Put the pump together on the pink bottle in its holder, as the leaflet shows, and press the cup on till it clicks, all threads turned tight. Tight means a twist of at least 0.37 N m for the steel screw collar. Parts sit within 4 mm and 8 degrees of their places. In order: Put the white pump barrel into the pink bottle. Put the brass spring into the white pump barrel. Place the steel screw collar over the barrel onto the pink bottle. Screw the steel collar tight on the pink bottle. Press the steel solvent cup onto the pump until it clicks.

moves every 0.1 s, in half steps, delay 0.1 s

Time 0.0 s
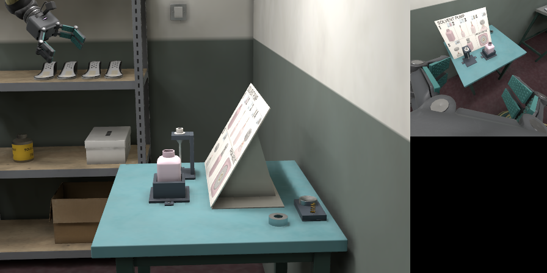C514 R391544708570563466440526424112e355442627

hold
B505500500
B518500500
B531500500
B536500500
B530500500
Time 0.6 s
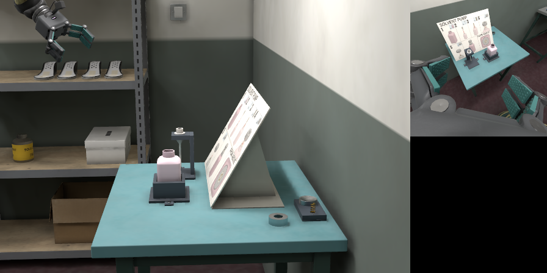C514 R403544711570563466440525424112e366442629

B516500500
hold
hold
hold
hold
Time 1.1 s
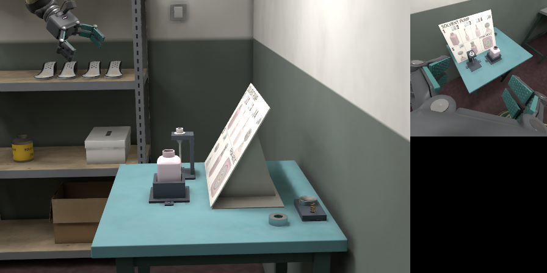C514 R406543712570563466440526424112e370442630

hold
hold
hold
hold
hold
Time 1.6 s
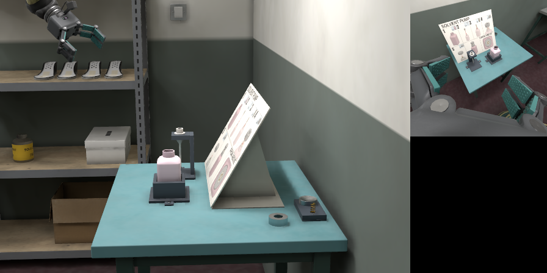C514 R406544712570563466440526424112e370442630

hold
R498500500
R498506502502500504500
R494514504506502508500
R490520506512504509500e512506493
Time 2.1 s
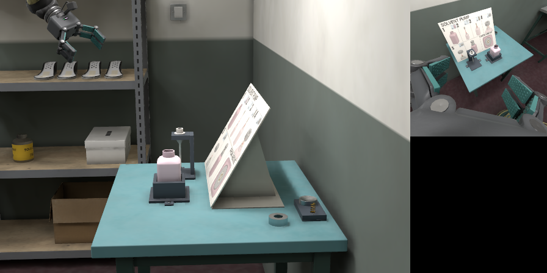C514 R406545712568566467439526425112e372443630

R486528509517506513500e514506491
R481534513519508517500e519510487
R475538515523510523500e525514483
R471540519527512527500e531516479
R465540524529514529500e535520476
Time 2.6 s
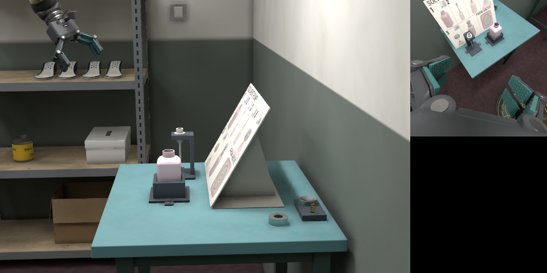C514 R400555716552582477428527436112e377446626

R457542528533518533500e539524474
R451540534538522536500e543526470
R448534540540526540500e545530466
R444526544540532544500e546534464
R444514550542536548500e550538462
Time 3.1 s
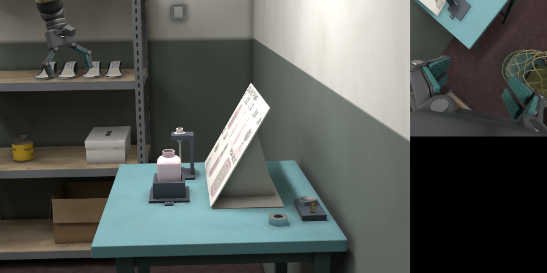C514 R386565726517599500408516464112e388453619

R444502556542540550500e552542460
R449490562542544554500e554548456
R457476564543548558500e554552454
R469462565541552560500e554554452
R483450567541556562500e552556452
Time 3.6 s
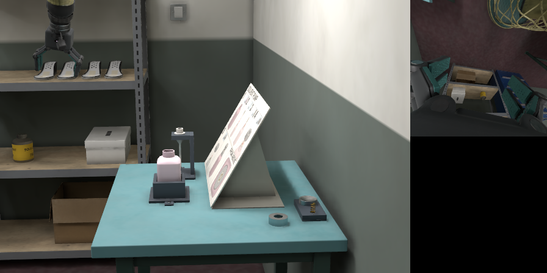C514 R373560743476588540404472505112e401464609

R501440564539560566500e552560450
R523432557535562569500
R546430550533564571500
R568430541531566573500
R587436530529566573500
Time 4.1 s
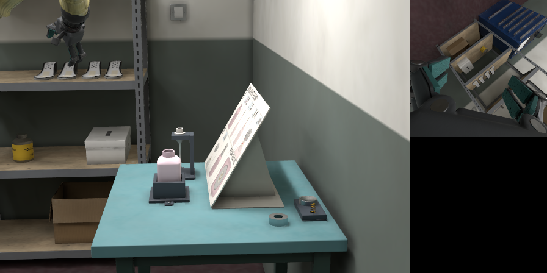C514 R382542757467549581455417532112e413480596

R607444517527568573500
R624456503525568573500
R634472488523566573500
R641492474521566571500
R642508458519566569500e522572449
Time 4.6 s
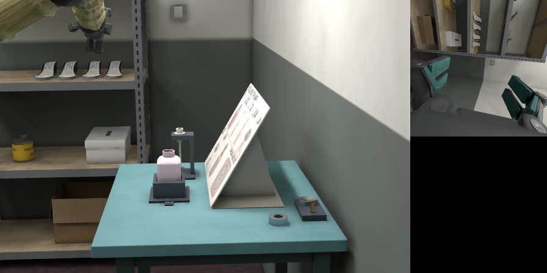C514 R416533757504518598537408515112e421497583

R640524446517564567500
R635540432515564565500
R627554422513564562500
R612566417513560558500e508560458
R600574412510558554500e508564460
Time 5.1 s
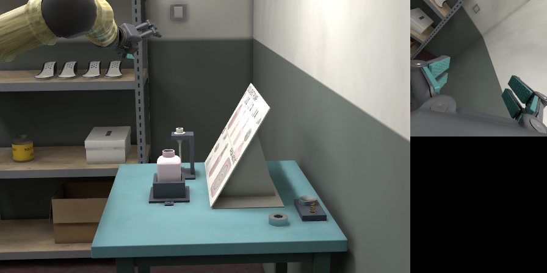C514 R451544738548521585579447469112e424514570

R588580408506556552500e504556464
R572580409504552548500e501546466
R554578412504548542500e497536470
R542576414502546538500e497534472
R532574419499542534500e497532474
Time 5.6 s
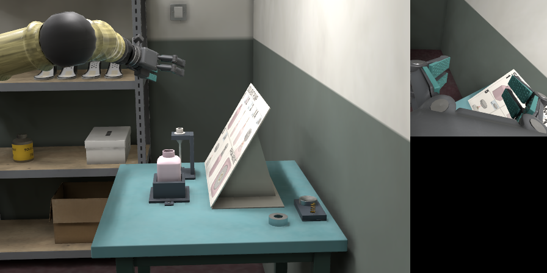C514 R470566713568543558570484430112e424527561

R525566427499536530500e497528478
R515558435499532526500e497524480
R510548444499528522500e497522486
R504542452499524518500e498518490
R502534462499518514500e498514492
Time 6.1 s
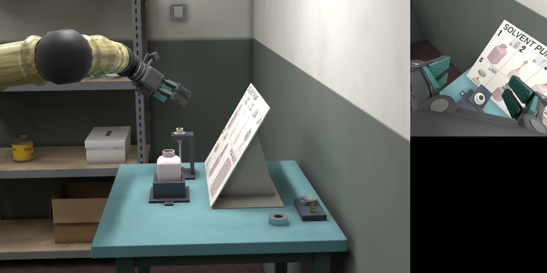C514 R474582696570560539549498413112e423534555

R501522472498512510500
R499514484498508508500
R500506494498504504500
hold
hold
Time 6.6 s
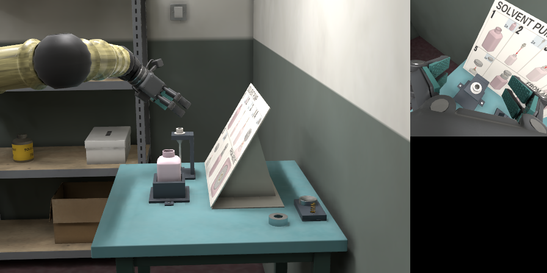C514 R475585692569564534544500410112e423535554

hold
R504520496500500500460
R510538492500500500460
R512542491500500500460
R508532496500500500460
R502526500500500500463
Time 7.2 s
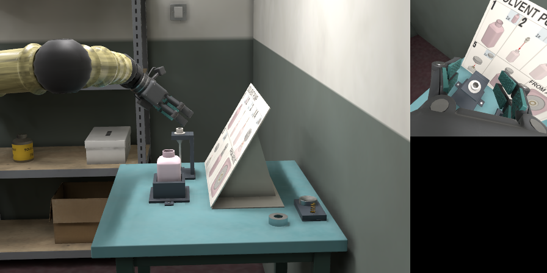C514 R477593690569564533543500410065e423539553

R500522500
R498514500
hold
hold
R500498500498500500482
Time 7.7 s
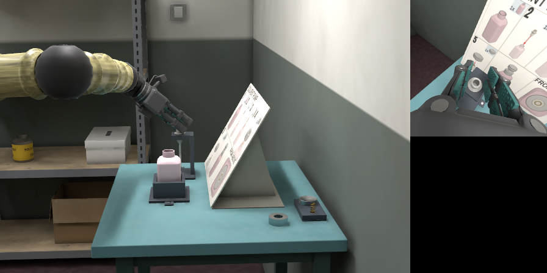C514 R477597690569564533543500410034e423541553

R500500500
hold
hold
hold
R500500502500500500493
R500500502500500500504
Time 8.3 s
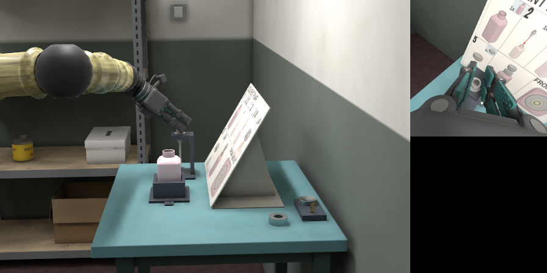C514 R477596690569565533543500410020e423540553

hold
hold
hold
hold
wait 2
R500474500
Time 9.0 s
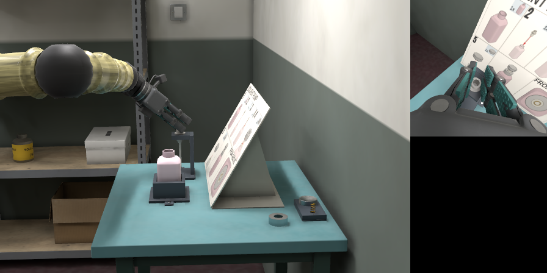C514 R477596690569565533543500410020e423540553

R500442500e494476492
R498416500e492464494
R498402502e492456498
R500396502e490448498
R500406498
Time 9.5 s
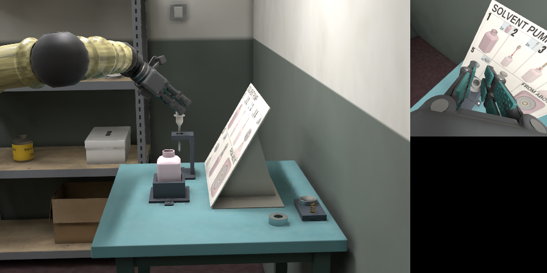C514 R477577690569565533543500410020e421530552

R499434480500502498500
R498462456500504498500
R497486426502504500500
R496496406502504500500
R496500398500506500500e448520414
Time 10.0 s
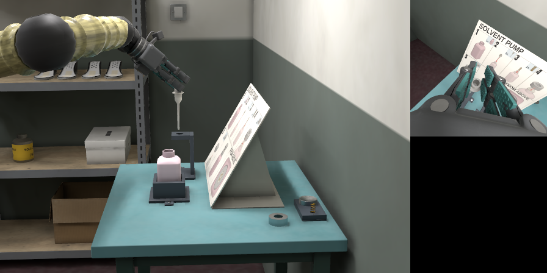C514 R476564678570564532541500409020e413526539

R496502402498506500500e449522422
R494504414500506500500
R495502426500506500500
R498500444
R498500462
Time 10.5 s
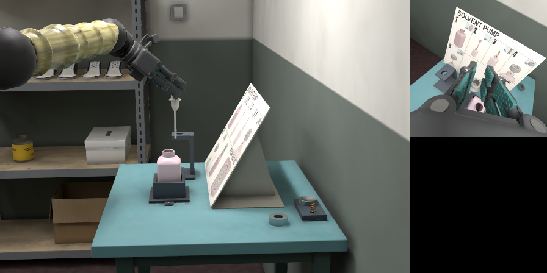C514 R475565653572564528536500407020e400531521

R499500482
hold
hold
R498500502500502500500
hold
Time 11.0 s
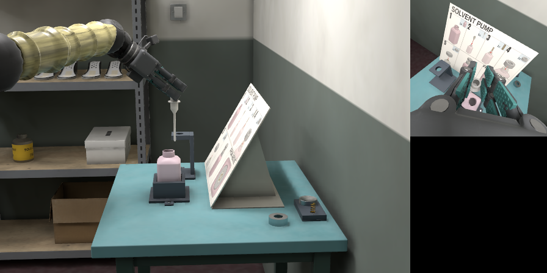C514 R475565650572564528536500407020e398531519

hold
R500498502
hold
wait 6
R489504484
R481512469
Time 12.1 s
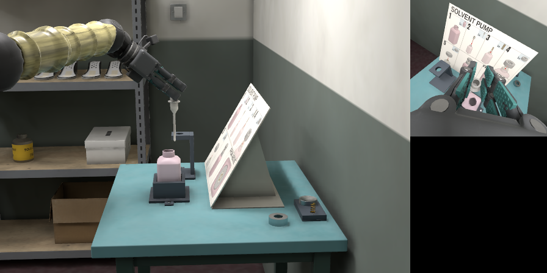C514 R474565648572564527535500406020e397532518

R479528467
R485548475500498502500
R493570488
R498582498e502536496
R498574502
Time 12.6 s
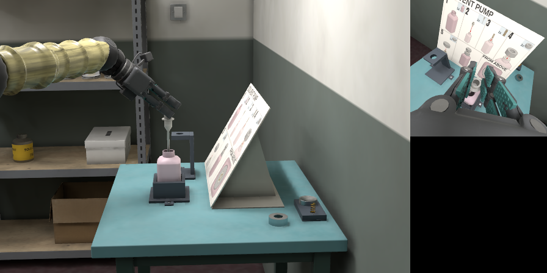C514 R471580643571564528536500407020e393539513

R498562500
R498548500
R498540500
R500532502
R500526502
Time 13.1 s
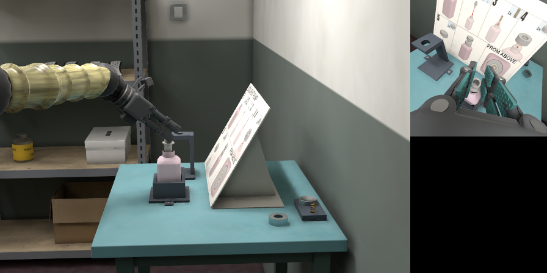C514 R471593643571564528536500407020e394544513

R498522500
R498516500
hold
hold
hold
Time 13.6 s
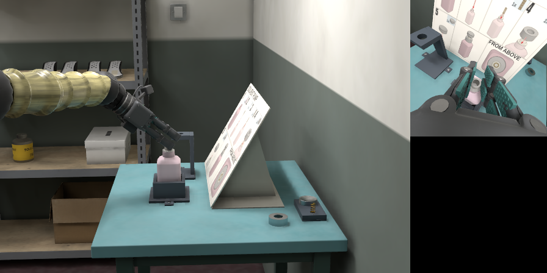C514 R471597643571564528536500407020e394545513

R500500502500500500514
hold
hold
hold
R504488494
R515472485500502498500
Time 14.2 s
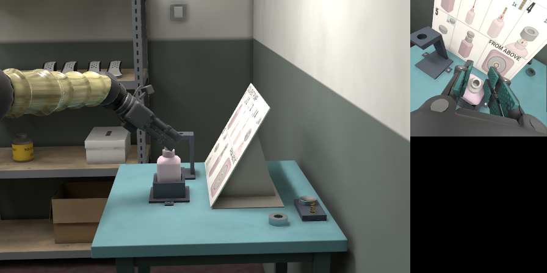C514 R471597643571564528536500407034e394545513

R533472467500504498500
R552490444500506500500
R565504429500506498503e473512477
R567510429500506498500e475518477
R567510429500506498500e479510483
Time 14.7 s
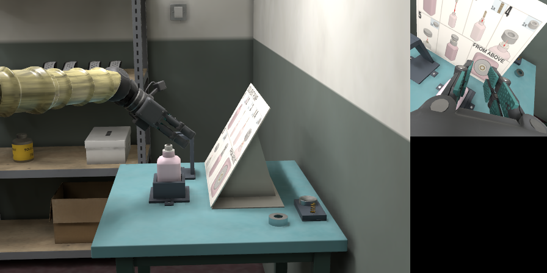C514 R484594629573563525532500405037e388546507

R569508429500506498500e481506485
R569506427500506498500
R569508427502506498500
R571510431502506496500
R575512435500508498503
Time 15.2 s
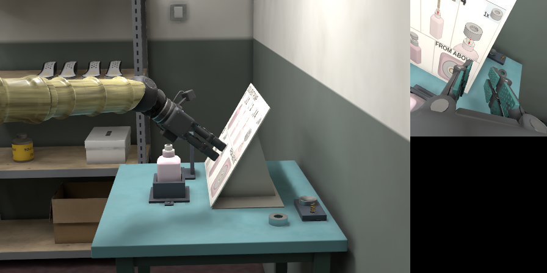C514 R504597609575562521527500404037e384547504

R580514442500508498500
R584516452500508496500
R588518462500506496500
R593520472500506498500e544506536
R593524486500508498500e552508546
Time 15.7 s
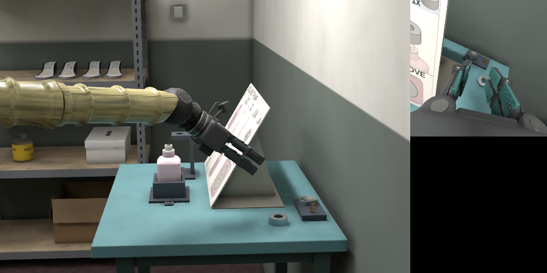C514 R528601594578561517521500402040e392547511

R592526500500508498500e563510557
R595528510498506498500e565512565
R593532516498508496500
R587534516500508496500
R575532515
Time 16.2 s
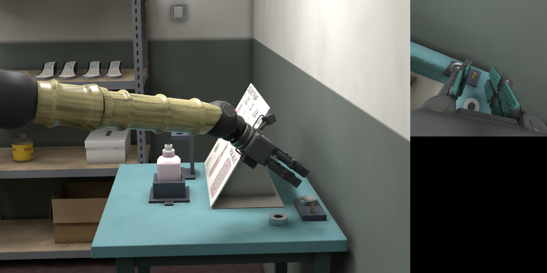C514 R554609595580560512514500401040e409550529

R553534512500504498500
R528530509
R512520505
hold
R498500504
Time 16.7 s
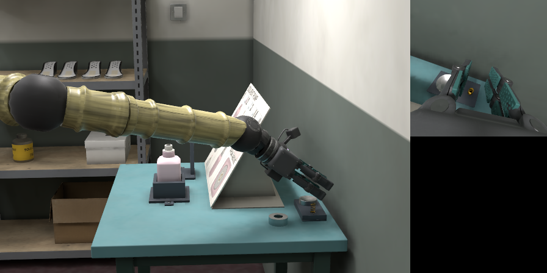C514 R564617596580559510512500401040e415554537

hold
hold
hold
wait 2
R490512502500500500487
R482526503500500500484
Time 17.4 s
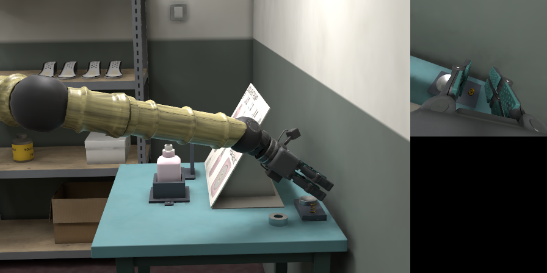C514 R564617597580559510512500401040e414554536

R486528501
R494522502
R496514504
hold
hold
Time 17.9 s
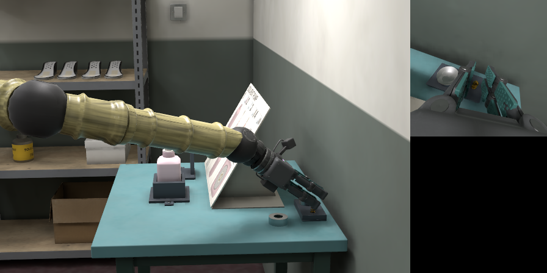C514 R562624597580559510512500401024e414556536

R500498500500500500484
hold
hold
hold
hold
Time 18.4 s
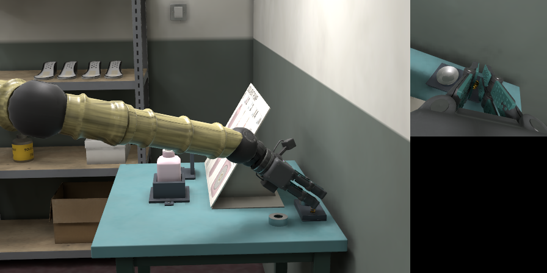C514 R562623597580559510512500401011e414556536

R498498502500500500496
hold
hold
R500482502
R498466502
R480456503
